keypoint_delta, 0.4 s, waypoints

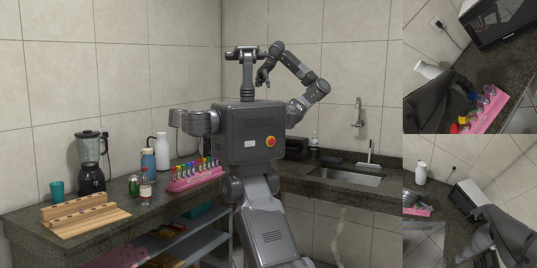R 338 142 2080, 0 100 0, -40 0 92, 96, tips 15 -12 123, 21 106 124, 4 106 125, -13 107 122, -28 104 102. L 57 520 2136, 0 100 0, 48 0 -88, 19, tips 15 -29 124, 23 -63 125, 6 -63 125, -10 -43 56, -22 -42 51. Base. Camera 681, 0 19 98, 100 1 0

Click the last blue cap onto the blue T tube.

R500500500501501501501500501 L500519502493501513507501485t501487496i499507498m500505498r500500500l500500500 B500500500
